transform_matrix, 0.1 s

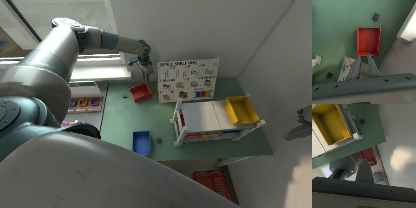R 505 -362 348, 0 1 -100, 1 -100 -1, 0. L 646 376 156, -1 -1 -100, 47 88 -2, 22. Base. Head 27 58. Camera 118 31 866, 47 24 -85, 45 -89 0
right matrix: 1.000 0.005 -0.002 0.505 0.005 -1.000 0.006 -0.362 -0.002 -0.006 -1.000 0.348; gripper: 0.000
left matrix: -0.881 0.474 -0.006 0.646 0.474 0.880 -0.014 0.376 -0.001 -0.015 -1.000 0.156; gripper: 0.022
base: 0.000 0.000 0.000
head: 0.467 1.013

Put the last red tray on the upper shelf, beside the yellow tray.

left matrix: -0.816 0.578 -0.001 0.652 0.578 0.816 -0.010 0.438 -0.005 -0.008 -1.000 0.123
